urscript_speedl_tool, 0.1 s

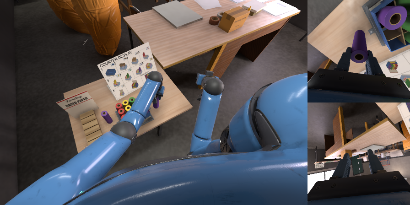R 281 565 505, 16 60 78, -98 0 20, 47. L 18 734 480, 4 99 15, -96 0 27, 39. Base. Camera 1755, 0 86 51, 100 0 0

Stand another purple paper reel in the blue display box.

speedl(in_tool([0.000, 0.000, 0.000, 0.00, 0.00, 0.00]), a=5) # right
rq_move(128) # right
speedl(in_tool([-0.008, 0.131, -0.172, 0.00, 0.00, 0.00]), a=5) # left
rq_move(175) # left
set_base([0.000, 0.000, 0.00])
